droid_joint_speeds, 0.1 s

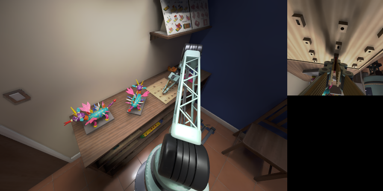R joints 57 73 62 23 90 -159, 562 -580 51, -2 76 -64, -100 -3 0, 5. Torso joints 220. Camera 44 159 832, 56 -45 -70, -63 -78 0

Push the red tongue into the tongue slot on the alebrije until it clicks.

[0.00, -0.03, 0.02, 0.00, 0.01, 0.01, 1.00, 0.000]
